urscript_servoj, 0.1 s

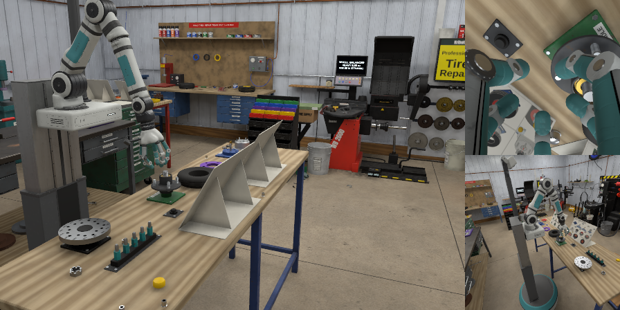R joints -3 27 133 1 7 -82, 484 25 188, 22 1 -98, 9 100 3, 51, tips 0 -34 146, 32 -11 146, 20 27 147, -20 27 147, -32 -11 147. Torso joints 936. Base. Camera 1410 -1300 670, -38 88 -27, 92 40 1
servoj([-0.0558, 0.4683, 2.3250, 0.0141, 0.1272, -1.4351])
rq_move(172)
set_thumb([0.000, -0.034, 0.146])
set_index([0.032, -0.011, 0.146])
set_middle([0.020, 0.027, 0.147])
set_ring([-0.020, 0.027, 0.147])
set_little([-0.032, -0.011, 0.147])
set_torso([0.936])
set_base([0.000, 0.000, 0.0000])

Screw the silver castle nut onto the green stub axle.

servoj([0.0649, 0.5092, 2.3793, -0.0456, -0.1030, -1.4929])
rq_move(171)
set_index([0.031, -0.011, 0.146])
set_ring([-0.019, 0.027, 0.147])
set_base([0.000, 0.000, 0.0002])
